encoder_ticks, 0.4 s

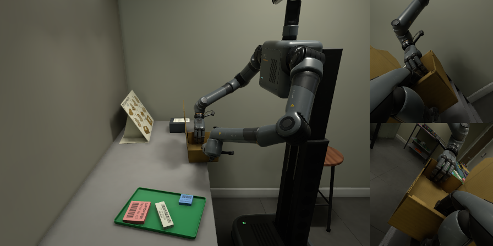R joints 7 54 -36 100 92 -51 -71, 432 -213 849, 3 12 -99, 15 98 12, 26, tips 17 27 123, 25 68 124, 6 71 124, -15 73 121. L joints 21 44 -56 97 99 -37 -72, 415 26 846, 1 -35 -94, -3 94 -35, 12, tips 17 -41 121, 26 -69 124, 6 -71 124, -15 -73 120. Torso joints 815. Base. Camera 594 1114 1462, -4 -94 -35, -100 5 -2
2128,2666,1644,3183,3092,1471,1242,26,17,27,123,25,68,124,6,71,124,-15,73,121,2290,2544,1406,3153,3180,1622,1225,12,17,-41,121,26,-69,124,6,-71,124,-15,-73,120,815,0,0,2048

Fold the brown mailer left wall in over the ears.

2103,2648,1691,3143,3187,1452,1142,8,18,38,120,24,58,122,6,65,123,-15,71,121,2282,2537,1422,3141,3209,1606,1187,0,20,-61,113,25,-54,119,6,-64,122,-15,-70,119,815,0,0,2048
